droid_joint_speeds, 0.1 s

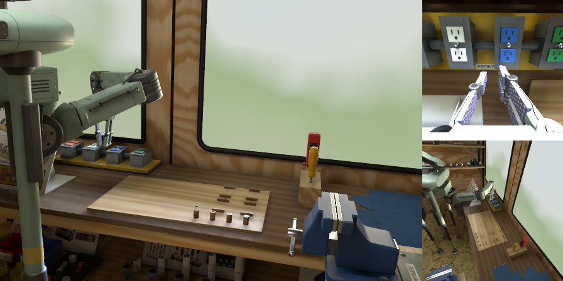R joints 20 107 -93 93 -74 85 55, 706 252 116, 1 1 -100, 30 -95 0, 23. Torso joints 615. Base. Camera -422 -911 529, 84 49 -24, 52 -86 4

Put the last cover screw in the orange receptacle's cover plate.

[0.65, -0.02, 0.17, 0.58, -0.03, 0.00, -0.04, 0.81, -0.001, 0.000, 0.000, 0.00]
